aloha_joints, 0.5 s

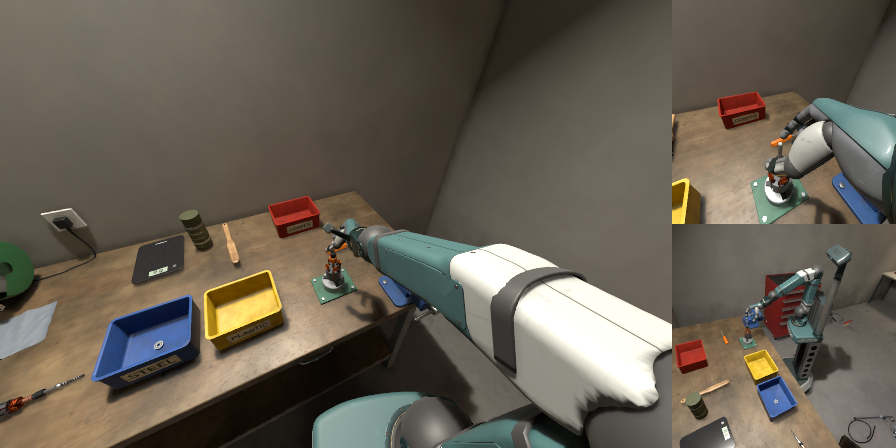R joints -12 -15 138 5 52, 490 127 1145, 30 55 -78, 89 -45 3, 23, tips 15 20 124, 15 74 125, 6 43 75. Torso joints 635. Base. Camera 25 164 1597, 77 -8 -64, -10 -99 0
[-0.207, -0.263, 2.405, 0.081, 0.901, 0.24, 0.015, 0.020, 0.124, 0.015, 0.074, 0.125, 0.006, 0.043, 0.075, 0.635, 0.000, 0.000, 0.000]

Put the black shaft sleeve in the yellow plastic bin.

[-0.147, -0.162, 2.476, -0.101, 0.904, 0.25, 0.015, 0.020, 0.124, 0.015, 0.074, 0.126, 0.006, 0.043, 0.075, 0.635, 0.000, 0.000, 0.000]
